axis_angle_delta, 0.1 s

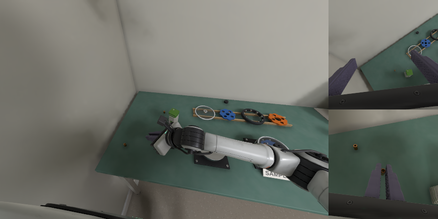R 422 126 58, 35 65 -68, 88 -48 0, 11. L 586 183 602, 57 -31 -76, -48 -88 0, 128. Base. Camera 151 13 516, 71 11 -70, 16 -99 0

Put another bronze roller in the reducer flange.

right position: 0.4 -4.7 1.8; rotation: -0.02 -0.01 -1.00 3.2; gripper: 0.8
left position: 0.0 0.0 0.0
base: 0.0 0.0 0.0
